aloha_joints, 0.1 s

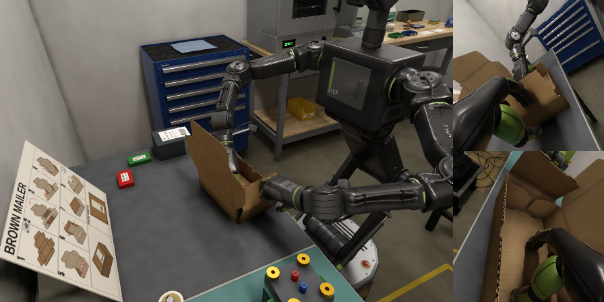R joints 78 26 -94 77 97 -43 -25, 542 -20 16, 1 1 -100, 35 94 1, 78, tips 15 -1 124, 23 93 126, 6 91 125, -10 40 65, -22 40 58. L joints 66 51 -71 78 135 -62 -78, 515 176 93, 5 -41 -91, -9 91 -41, 40, tips 15 -19 124, 23 -74 125, 6 -75 126, -10 -40 66, -21 -39 59. Torso joints 423. Base. Camera 912 670 687, -38 -74 -56, -88 47 -3
[1.156, 0.894, -1.245, 1.359, 2.350, -1.079, -1.359, 0.42, 0.015, -0.019, 0.124, 0.023, -0.074, 0.125, 0.006, -0.075, 0.126, -0.010, -0.040, 0.066, -0.021, -0.039, 0.059, 1.369, 0.455, -1.646, 1.347, 1.695, -0.752, -0.439, 0.81, 0.015, -0.001, 0.124, 0.023, 0.093, 0.126, 0.006, 0.091, 0.125, -0.010, 0.040, 0.065, -0.022, 0.040, 0.058, 0.423, 0.000, 0.000, 0.000]

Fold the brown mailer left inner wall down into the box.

[1.156, 0.845, -1.251, 1.372, 2.314, -1.033, -1.316, 0.42, 0.015, -0.019, 0.124, 0.024, -0.074, 0.125, 0.006, -0.076, 0.126, -0.010, -0.040, 0.066, -0.021, -0.039, 0.059, 1.347, 0.453, -1.651, 1.333, 1.698, -0.745, -0.458, 0.80, 0.015, 0.001, 0.124, 0.023, 0.093, 0.126, 0.006, 0.093, 0.126, -0.010, 0.040, 0.065, -0.022, 0.040, 0.058, 0.422, 0.000, 0.000, 0.000]
